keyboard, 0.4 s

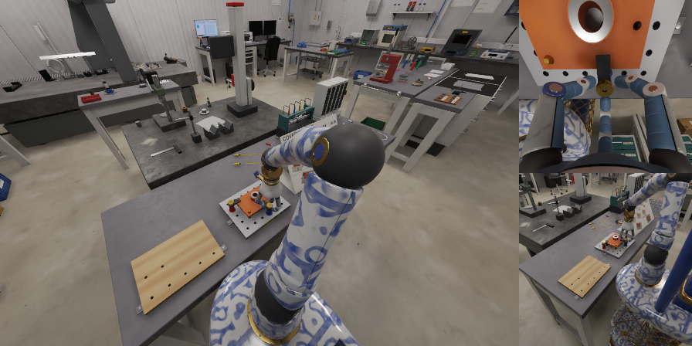R 45 606 450, 1 100 0, 99 -1 16, 33, tips 0 -25 146, 21 12 146, -22 12 147. Base. Camera 685, 0 68 73, 100 0 0

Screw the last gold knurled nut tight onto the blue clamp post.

> q46
